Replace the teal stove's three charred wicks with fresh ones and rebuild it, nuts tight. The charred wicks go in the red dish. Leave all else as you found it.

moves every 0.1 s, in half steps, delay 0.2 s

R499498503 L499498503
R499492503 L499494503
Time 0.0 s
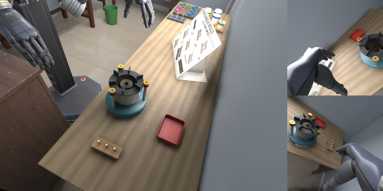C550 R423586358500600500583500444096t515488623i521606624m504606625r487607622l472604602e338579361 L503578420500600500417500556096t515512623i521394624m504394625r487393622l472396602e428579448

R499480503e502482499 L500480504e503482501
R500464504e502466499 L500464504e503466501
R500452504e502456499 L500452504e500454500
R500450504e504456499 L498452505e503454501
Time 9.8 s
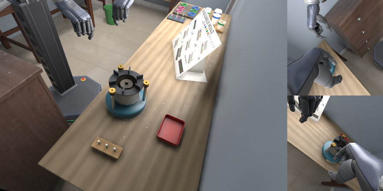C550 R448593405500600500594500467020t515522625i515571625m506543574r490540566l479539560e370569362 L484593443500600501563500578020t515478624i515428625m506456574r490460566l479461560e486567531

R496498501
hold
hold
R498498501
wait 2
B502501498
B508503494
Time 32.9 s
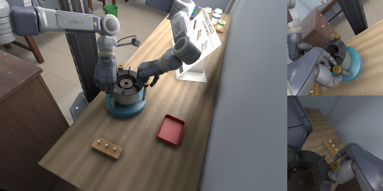C550 R483619353500600500499500400019t515523624i515571625m506543573r490541564l479539558e418548340 L517619367499600500593501464019t515477624i515429626m506457574r490460566l479461559e550568430

Rr500499501
L499500503500500500500
hold
hold
Rt500505500i500495500 Lt500496501i500506500
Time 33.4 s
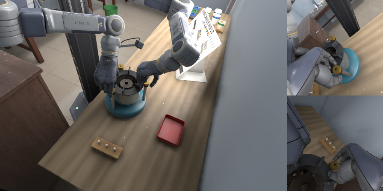C550 R483619353500600500489500401019t515523624i515571625m506543574r490540565l479539560e422549341 L517619367500600500589500455019t515477624i515429626m506457574r490460566l479461559e548567427

hold
Ri500495500 Lt500495500i500506500
Rt500504500i500495500 Lt500498499i500502499
Rt500504500i500498500 Lt500494498i501507498m500500499
Rt500506498i501493498l500500499 Lt501489497i502512497m500500497r500500497l501500498
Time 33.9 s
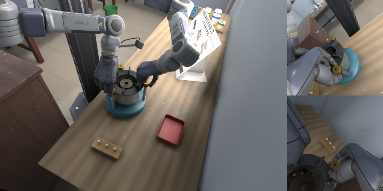C550 R482619353500600500489500401013t515527624i515567626m506543574r490540566l479539560e422549341 L517619367500600500589500455013t515473625i515434626m506457574r490460566l479461559e548567427

Rt501514496i502485495m500500497r500500497l501501498 Lt500491498i501510498
Rt502520493i504479492l501501497 Lt500491498m500500497r500500497l501499497
R498498501500492500500m500500497r500500497 L499498503500492500500i501510497m500500497r500500497
R498498501500476500500t501521493i503480493m500500497r500500497l500500498 L501498502500476500500t501490498m500500497r500500497l500500498
R499498503500458500500m500500497r500500497l500500498e465486492 L501498502500458500500i502511497m500500497r500500497l500500498e521504532
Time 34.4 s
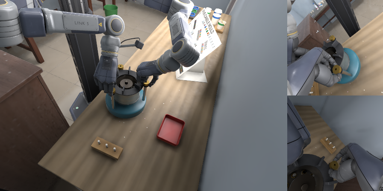C550 R482619353500600500489500401010t515528624i515564625m506543572r490540563l479539557e421549341 L517619367500600500589500455011t515472624i515435625m506457571r490460563l479461557e548567427

R499498503500440500500t502521493m500500497r500500497l500500498 L498498501499440498500t502489497i502512496m500500497r500500497l500500498
R498498501500422500500m500500497r500500497l500501498e423482489 L498498501499422498500t502487497i502514496m500500497l500499498
R498498501500408500500e405482492 L501498502500408500500t502485496i502516495m500500497r500499498l500499498e537508584
R498498501499404498500m500500497r500501498l500501498e396486498 L501498502498404501500t503482494i503518494l500499498
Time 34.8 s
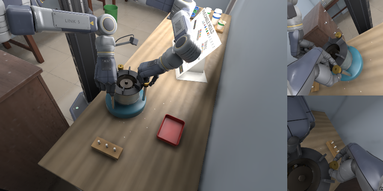C550 R482619353500600500519500402010t515529624i515564625m506544568r490540560l479540555e414547340 L517619367500600500599500483011t515472624i515435625m506457567r490460559l479460554e552568434

R498498501499408498500 L498498501498408501500t503481494i503520493m500499498
R498498501500418500500e426488508 L498498501500416500500r499499499l500499499e518482562
R498500501502428499500t501520494m500501498r499501499l500501499 L498498501500426500500t503484495i502517494m500499499
R498500501502434499500 L498498501498434501500t502490497i501510497m500499499r500499499l500499499
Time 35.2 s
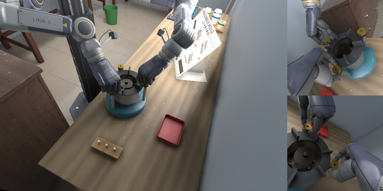C550 R482619353499600499577500437010t516529624i515564625m506544564r491541557l478541552e393544339 L517619367501600500586499550010t515471624i516436625m506456564r491460557l478459552e559569452

R498498501502440499500e468518502 L499498503498438501500t502492498i501508498r500498499e504456522
R498500501502442499500t500520494r500501499l500500499 L499498503500440500500
R499500503501440497500e488524498 L498498501500440500500e500468500
R498500501499438498500e489568494 L498500501500440500500e499490492
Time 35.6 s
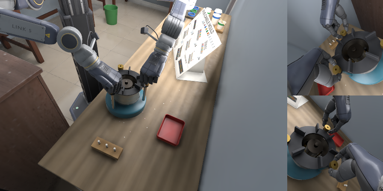C550 R482619353499600499598501482010t517529624i515564625m506545563r490542556l478542551e384543340 L517619367500600500550500587012t515472624i515436625m507455562r490458556l478458551e561561460

R498500501498436501500 L499500503500436500500t502490498i501509498
R497500499500434500500 L498500501500434500500t502491498i501508498
R498500501500430500500e536552492 L498498501500430500500t502489497i502511497
R498500501500424500500 L498498501500424500500t503487496i502513496
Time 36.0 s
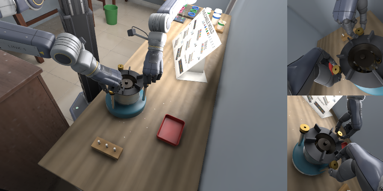C550 R482619353500600500596500528010t516529624i515564625m506545563r490543556l478542551e381556339 L517619367501600500507500600012t515472624i515435625m507455562r490457556l478458551e561556459

R500500500498414501500 L498500501500414500500t503485496i502515496e477508421
R500500500498406501500 L498500501500406500500t503483495i502517494
R498500501500410500500e587506498 L498498501500410500500t503481494i503518494e465506411
R498500501500422500500 L498498501500422500500t503480494i503519493e460494419
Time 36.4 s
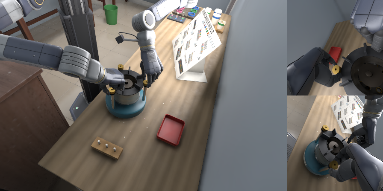C550 R482619353500600500565500576010t516529624i515564625m506545563r490543556l478542551e391566338 L517619367500600500452500588011t515472624i515436625m507455562r490457556l478458551e558557447

R498500501498440501500 L498498501502438499500t504480494
R498500501498458501500e551486504 L498500501502456499500
R500500500500478500500 L498500501502476499500e488502479
R500500500500492500500 L498498501
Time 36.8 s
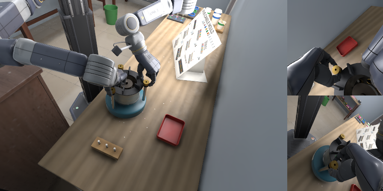C550 R482619353500600500513499599010t516529624i515565625m506545563r490543556l478542551e408565338 L517619367500600500412500547011t514472624i515436625m507455562r490457556l478458551e551557431

hold
Lt505486496i502512496
Lt505487497i502511497
Re501512502 Lt505485496i502513496
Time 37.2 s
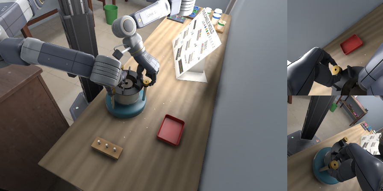C550 R482619353500600501502499600010t516529624i515565625m506545563r490543556l478542551e411564338 L517619367500600500407500537011t514472624i515436625m507455562r490457556l478458551e549557429

Re503526503 Lt504483495i502516495
Rt500518495i503481494e501528504 Lt504482495
R498500501t500508498i502491498 Lt501492498i501507498
Rt500499500i500501500 L498498501t500501500i500499500
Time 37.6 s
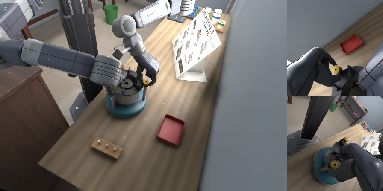C550 R482619353500600501503499600010t516529624i515565625m506545563r490543556l478542551e411567338 L517619367500600501407500537011t515472624i515436625m507455562r490457556l478458551e549557428

R498498501498510501500t500498500i500501500 L498498501498510501500t500502500i500498500
R499498503500526500500t500497500i500502500 L499498503500526500500t500503500i500497500
R497500503500546500500t500496500i500503500 L499500503500544500500t501504500i501497500
R497500503500562500500 L499500503500560500500e531488557
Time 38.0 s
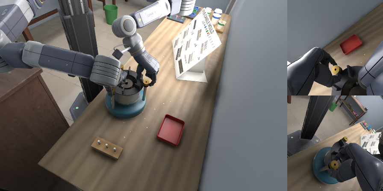C550 R482619353500600500506500600013t515528624i515567626m506545563r490543556l478542551e410569338 L517619367500600500408500540014t515473624i515434625m507455562r490457556l478458551e550557429

R499500503499578498500i500503500 L500498504500578500500i500498500m500501504r500501504l500501503
R498500501499590498500e416502505 L499498503500592500500m500502507e536492591
R498498501500594500500i499502500 L499498503500594500500m500501508r500503504l501502506
R499498503500590500500 L500500504501590502500i500499500m500500506r500501505l500501503e518490574
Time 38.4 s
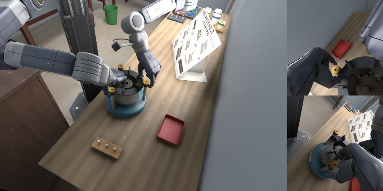C550 R482619353500600500549500587018t515524624i515569625m506545563r490543556l478542551e397572338 L517619367500600501435500576019t515477624i516431625m507455563r490458557l478458551e556555441

R501498502500582500500t500499500m500499504r500498502l501498502e451470506 L501500502499582503500m500500505r500501505l500500503e509484555
R501498502500574500500i500499500 L502498499499572503500m500500502r500500504l500500502e506484536
R499500503501568497500m500499504r500498503l501498502 L500498500498568501500m500500502
R499500503501566497500i501500500m500500505r500500505l500499505e496442500 L500498500498566501500e502514510
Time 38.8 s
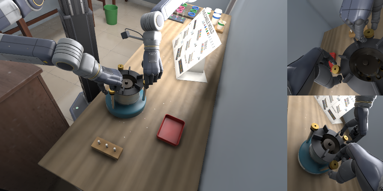C550 R482619353500600500593501538019t515524624i514571625m506544564r490542556l478541551e382567339 L517619368501600501497499600019t515477624i515429625m507457572r490460563l478460556e560552457

R499498503500564500500m500500505r500500505 L500498500498564501500r500500501l501500501
R499500503501566502500m500500504 L501498502500568500500
R501500502500572500500r500500502l501500502 L499500503500572500500
R501500502500580500500m500500502r500500502l501500502 L496500501500580500500l500501501e491550461
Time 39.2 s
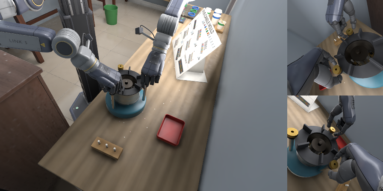C550 R482619353500600500599500489019t515523624i515571625m506543570r490540562l478539556e380556339 L517619367500600500544500590019t515477624i515429625m507457574r490460566l478460558e561555460

R500498500500590500500r500500502 L496500501500590500500
R500498500500598500500m500500502r500500502l500500501e597514490 L499500503500598500500e476518417
R500500500500602500500l500500501 L499500503500600500500
R500498500498596501500e607516505 L498496501497596499500e463498411
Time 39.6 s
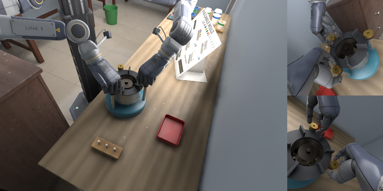C550 R482619353499600500576500435019t515523624i515571625m506543573r490540565l479539559e391555337 L517619367500600500587500549019t515477624i515429625m507457574r490460566l479461559e559567452

R499498503498584501500 L499498503499584498500
R497500503498570501500e573508512 L499498503499568498500
R495500504501554502500e553490514 L499498503500552500500
R499498503501534502500e533482508 L499500503502534499500
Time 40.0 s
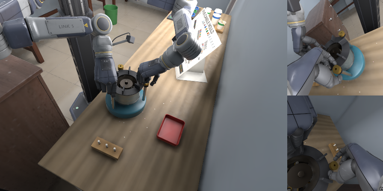C550 R483619353501600500516499401019t515523624i515571625m506543574r490540566l479539560e412559338 L517619367500600500598500481019t515477624i515429625m507457574r490460566l478461560e552567434

R499500503501516502500
R498500501500504500500 L498498501499502498500
hold
hold
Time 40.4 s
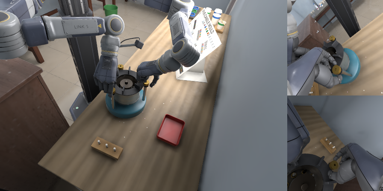C550 R482619353500600500488500401019t515523624i515571625m506543574r490540566l479539560e420557340 L517619367499600500589501455019t515477624i515429625m507457574r490460566l478461560e548566427

Rt500504500i500496500 L499500503500500500500t500496500i500504500
hold
Rt500504500i500496500 Lt500496500i500504500
R499498503t500504500i500496500 Lt500497500i500504500
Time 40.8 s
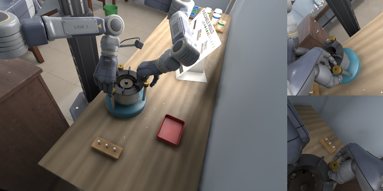C550 R482619353500600500488500401017t515524624i516570625m506543574r490540566l479539560e420557340 L517619367500600500589500455018t515476624i515430625m507457574r490460566l478461560e548566427

Rt500499500i500498500 Lt500497500i500502500
Rt500506498i500494498m500501499r500500499l500500499 Lt499499500i499499500
Rt501514496i502486496m500500497r500500497l501500497 Lt500494498i501507498m500500499r500500499l500500499
Rt502520494i503480493m500500497 Lt501486496i502516495m500500497r500500497l501500497
Rm500500497r500500497l501501497 Lt501480494i503521493
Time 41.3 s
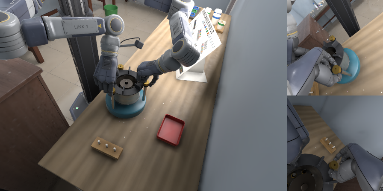C550 R482619353500600500488500401011t515528624i515565625m507543573r490540565l478539559e420557340 L517619367500600500589500455013t515472624i515433626m507457574r490460566l478461560e548566427

Rt502520494m500500497r500500497 Lt501481494m500500497r500500497l501499497
R499498503500492500500m500500497l500500498e496484500 L499498503500494500500t501481494m500500497r500500497e501496504
R498498501500478500500m500500497r500500497l500500498e487462499 L499498503500478500500m500500497r500500497l500500498e511498517
R498498501500460500500m500500497l500500498 L499498503499460498500m500500497r500500497l500500498
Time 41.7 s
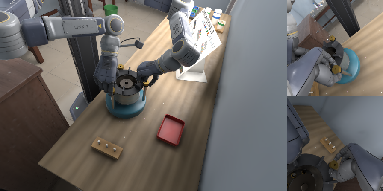C550 R482619353500600500489500401010t516529624i516564625m507543569r490540561l479540555e420557340 L517619367500600500590500456010t516471624i515435625m507456570r490460563l479460556e548566427

R498498501500442500500m500500497r500501497l500501498 L498498501499442498500
R498498501500424500500 L498498501500424500500t503481494m500500497r500499497l500499498e534508566
R498498501500410500500m500501498l500501498 L498498501498410501500
R499498503500404500500m500501498r499501499 L498498501498404501500m500500497l500499498e533496584
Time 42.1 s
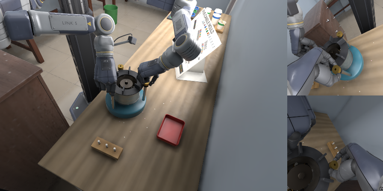C550 R482619353499600500525500403010t516529624i516564625m507543565r490541558l479540553e413552339 L517619367501600500599499490010t514471624i515435625m507456567r490460559l479460554e552567434

R499498503501408497500 L500498500500406500500m500499498r500499498
R499500503501416497500e417490509 L500498500500416500500e518476562
R499500503502424499500t501519494m500501499r500501499l500501500 L498498501498426501500
R499500503500432500500 L500498500498432501500t503480494m500499499r499498499l500499499
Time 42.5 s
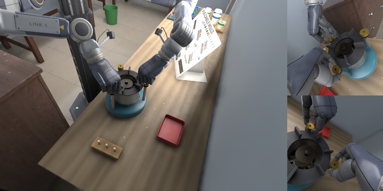C550 R482619353500600500581500441010t516529624i516565625m507544563r490542557l478541551e392550338 L517619367501600501583499556010t514471624i515435625m507456564r490459557l478459551e559566452

R498500501500436500500 L500498500498434501500
R498498501502438499500 L500498500500436500500e498428505
R498500501502438499500 L498500501500438500500e493434492
R498500501500438500500 L498500501500438500500
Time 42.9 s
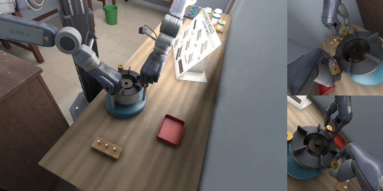C550 R482619353499600500599501488010t516530624i515565625m507545562r490543556l478542551e383547340 L517619367501600500545500589011t515471624i515435625m507455563r490457556l478458550e561557460

R499498503499436498500 L499498503501436502500
R499500503500432500500 L500500500501432502500
R499500503500428500500e540546493 L500500500500428500500
R499500503498424501500 L500498500499424498500
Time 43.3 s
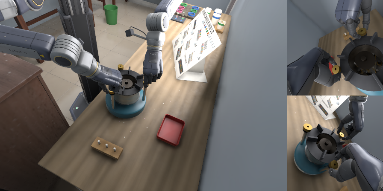C550 R482619353500600500594500535010t516530624i515565625m507545562r490543556l478542551e381558339 L517619367500600501499499600011t514471624i515435625m507455562r490457555l478458550e559546457

R498500501498414501500 L500500500499414498500
R498500501500406500500e586518494 L500500500500406500500
R498500501500412500500 L500498500500410500500t504480493e465514417
R496498501500424500500 L499498503500422500500
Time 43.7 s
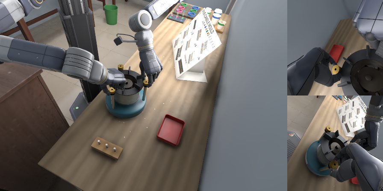C550 R482619353500600500557500582011t516530624i515565625m507545562r490543556l478542551e392567338 L517619367500600500443500582011t514471624i515436625m507455562r490457555l478458550e557547445

R497500503500442500500e563482503 L499500503500440500500
R499500503498460501500 L498500501500458500500
R498498501498478501500 L499498503502478499500
hold
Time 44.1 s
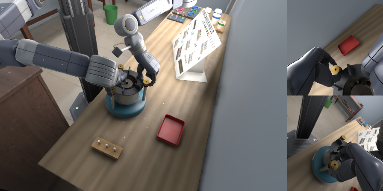C550 R482619353500600501509499600011t515530624i515565625m507545562r490543556l478542551e408566338 L517619367500600500409500542011t515471624i515436625m507455562r490457555l478458550e550550430

R496500501
hold
Rt501513496i502486496 Lt503486496i502513496
R499498503t501504499i501496499 Lt501496499i501504499
